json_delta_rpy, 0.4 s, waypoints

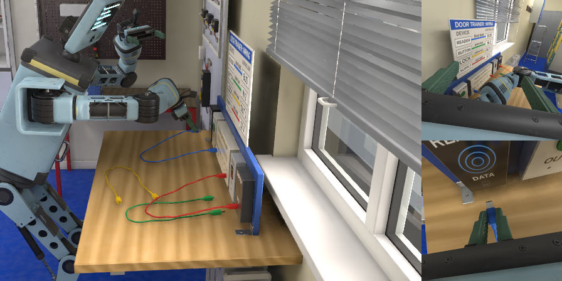R 592 92 75, 57 0 -82, 1 -100 1, 15. L 403 139 444, 48 -87 -7, -87 -47 -15, 110. Base. Camera 422 -1914 764, 11 93 -35, 99 -11 4

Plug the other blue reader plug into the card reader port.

{"right": {"position": {"x": 13.3, "y": -0.3, "z": -2.4}, "rotation": {"roll": 0.1, "pitch": -0.2, "yaw": 0.2}, "grip": 0.00}, "left": {"position": {"x": -0.5, "y": 0.1, "z": 0.3}}, "base": {"forward": 0.1, "left": 0.0, "turn_left": 0.0}}
